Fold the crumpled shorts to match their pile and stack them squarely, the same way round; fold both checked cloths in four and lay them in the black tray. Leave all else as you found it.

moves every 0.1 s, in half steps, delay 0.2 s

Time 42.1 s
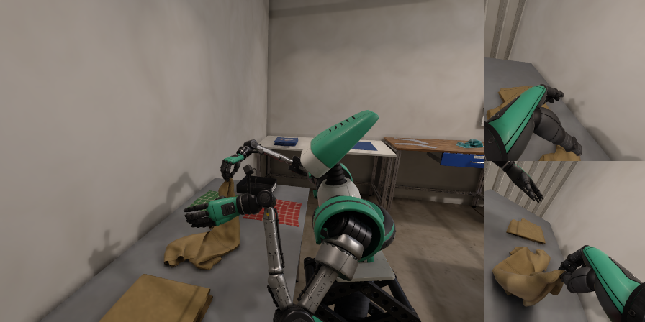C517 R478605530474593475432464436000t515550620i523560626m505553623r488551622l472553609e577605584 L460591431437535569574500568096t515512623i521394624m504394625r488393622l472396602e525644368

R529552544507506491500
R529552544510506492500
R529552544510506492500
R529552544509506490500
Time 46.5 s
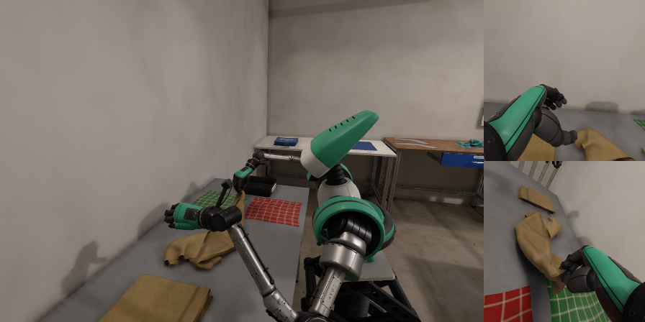C517 R492630552486599490422483439000t515551620i523560626m505553623r488551622l472553609e597602586 L446598426475564573594534502060t515491624i521416626m504415625r488415622l474417611e529636355

L480516499480524508500
L481514501479526506500
L481516501479526506500
L481516501481524507500
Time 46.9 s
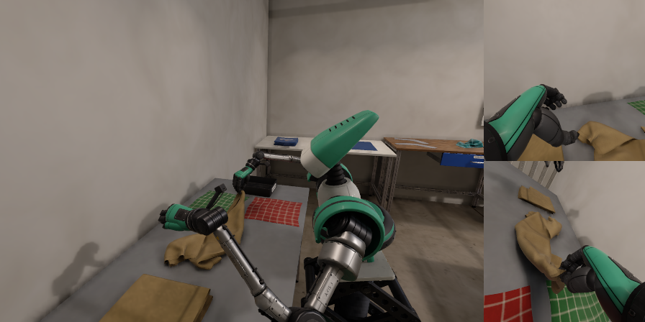C517 R492630552486599490422483439000t515551620i523560626m505553623r488551622l472553609e597602586 L442601425484573566591537481060t515491624i521416626m504415625r488415622l474417611e526633356

L482518503481524507500
L482518503479524506500
L481520501479524506500
L481522501480524508500
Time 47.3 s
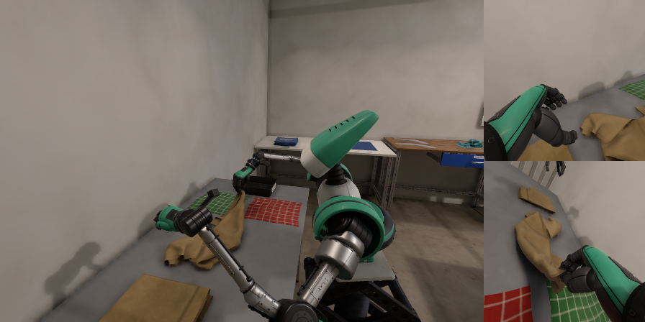C517 R492630552486599490422483439000t515551620i523560626m505553623r488551622l472553609e597602586 L439605425491581558584537460060t515491624i521416626m504415625r488415622l474417611e521630360

L484524502480526508500
L484526502479526506500
L482528503479524506500
L482530503481524507500
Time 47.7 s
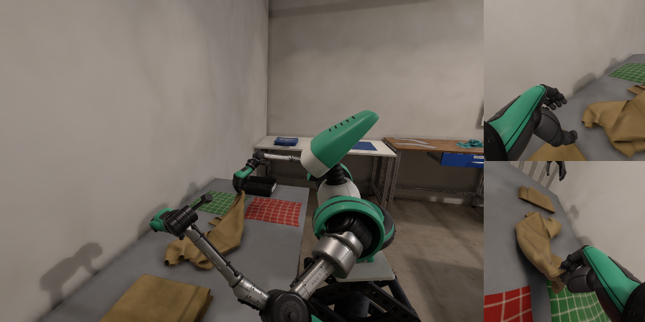C517 R492630552486599490422483439000t515551620i523560626m505553623r488551622l472553609e597602586 L435610425496588547573534441060t515491624i521416626m504415625r488415622l474417611e515627364

L483530505481524507500
L482532503480524508500
L483534505479524506500
L483536505479524506500
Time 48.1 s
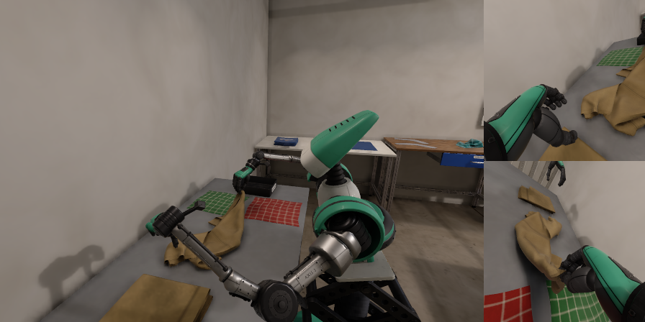C517 R492631552486599490422483439000t515551620i523560626m505553623r488551622l472553609e597602586 L431616425499594535560528425060t515491624i521416626m504415625r488415622l474417611e511624369

L483536505479524506500
L484536504480526508500
L484534504481524507500
L487530505483520507500
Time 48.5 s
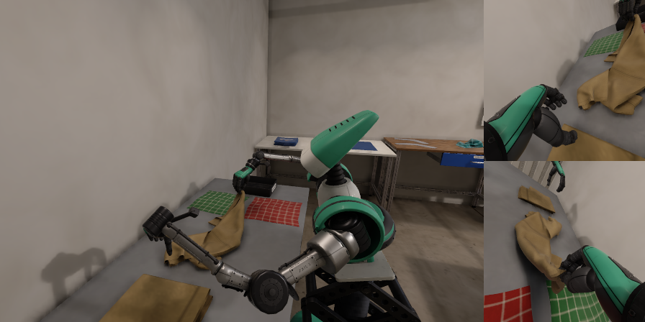C517 R492630553486599490422483439000t515551620i523560626m505553623r488551622l472553609e597602586 L428624426500598521545519413060t515491624i521416626m504415625r488415622l474417611e507620375

L491522504487514505500
L496512501493508503500
hold
hold
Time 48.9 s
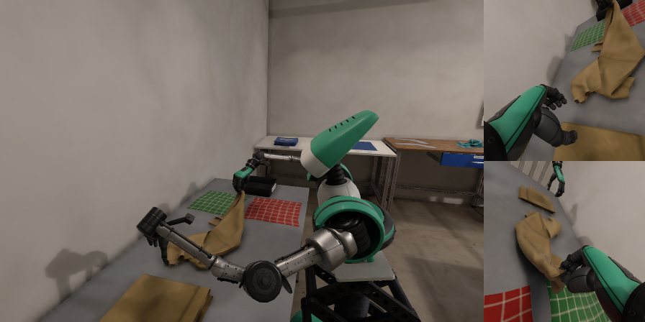C517 R492631553487599490422483439000t515551620i523560626m505553623r488551622l472553609e597602586 L425630426498600510531510405060t515491624i521416626m504415625r488415622l474417611e504618379

hold
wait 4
L506500504500494500500t500497500i500503500m500503500r500503500
L515500509499486498500t500495500i500504500m500505500r500505500l499501498
L527500513499478498500i500505500m500505500r500505500l499503498
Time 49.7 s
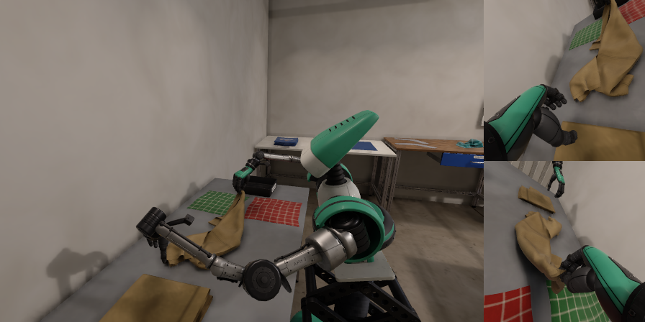C517 R492630553486599490422483439000t515551620i523560626m505553623r488551622l472553609e597602586 L425631426498600508530509405060t515491624i521416626m504415625r488415622l474417611e504617380

L535498516499470498500t500496500i500504500m500505500r500505500
L538500519497468499500t500496500m500501500r500503500
L539500521499468498500t500489499i500506499m500503499
L538502519499468498500t500499500i500501500m500501500
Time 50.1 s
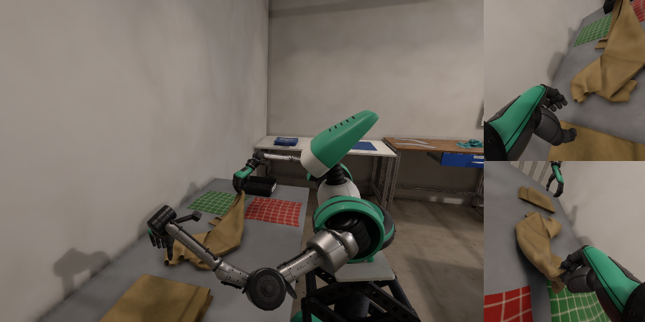C517 R492631553487599490422483439000t515551620i523560626m505553623r488551622l472553609e597602586 L429631429498600507543508410050t515486624i521421626m504421625r488420622l473420609e507622375

L535502518499466498500
L536502520497466497500
L536502520497468497500
L534502521499468496500
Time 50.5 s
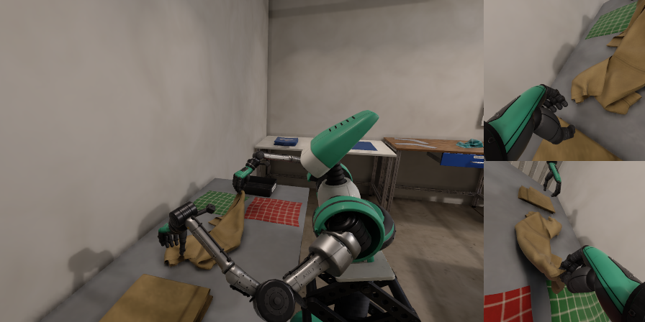C517 R492630553487599490422483439000t515551620i523560626m505553623r488551622l472553609e597602586 L436631432497600505563506422044t515482624i521424625m504423625r488422622l473420609e511626370

L533504519499466496500
L533504519499466498500
L534504521497468499500
L532502521497468497500e495498504
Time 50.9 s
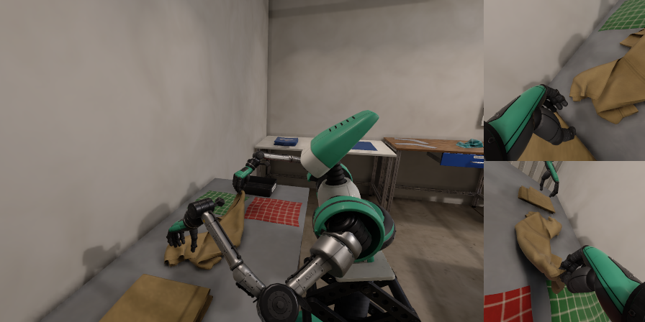C517 R492630553487599490422483439000t515551620i523560626m505553623r488551622l472553609e597602586 L443632436498600503579503439046t515484624i521423626m504423625r488422622l473420609e513627368

L532504521497468497500
L532506521499466498500
L532508521500466500500
L532510521500468500500
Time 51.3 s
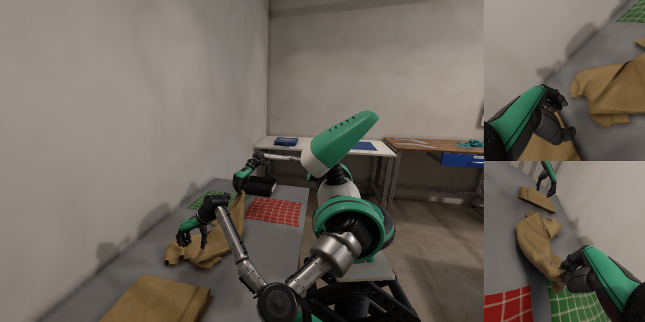C517 R492631552487599490422483439000t515551620i523560626m505553623r488551622l472553609e597602586 L450633440499600500591501459046t515484624i521423626m504423625r488422622l473420609e512628369

L532514520500468500500
L532518521501468497500
L531522522499466498500
L531524522500466500500
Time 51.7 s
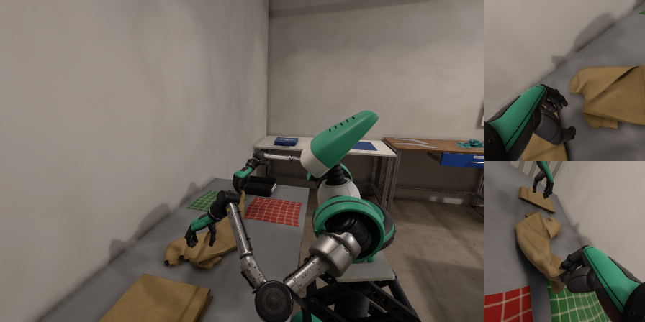C517 R492630552486599490422483439000t515551620i523560626m505553623r488551622l472553609e597602586 L456635445499600500598501481046t515484624i521423626m504423625r488422622l473420609e511630373

L531526522500468500500
L531528522500468500500
L529530523500468500500e490506530
L529532525500468500500e479472513
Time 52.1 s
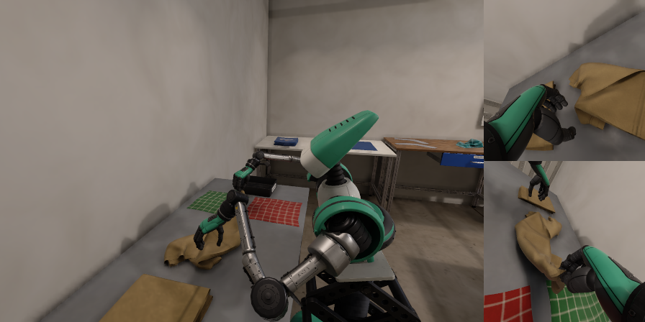C517 R492631553487599490422483439000t515551620i523560626m505553623r488551622l472553609e597602586 L462640449499600501600501504046t515484624i521423626m504423625r488422622l473420609e510633379

L529532523499468498500e470440501
L522526517499472498500e472436500
L515520511500480500500e482450503
L509512505502490499500e490474502
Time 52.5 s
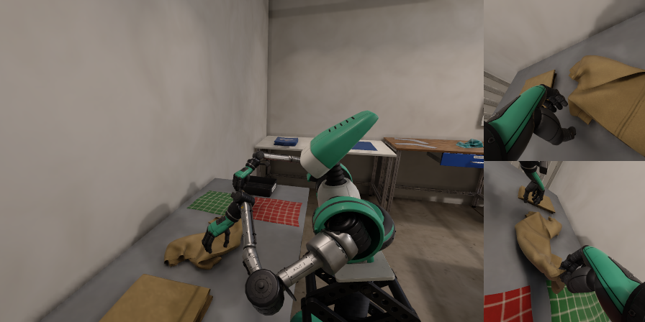C517 R492631553487599490422483439000t515551620i523560626m505553623r488551622l472553609e597602586 L468646454499600500596501526046t515484624i521423626m504423625r488422622l473420609e506629382

hold
hold
L500496500500500500500
hold
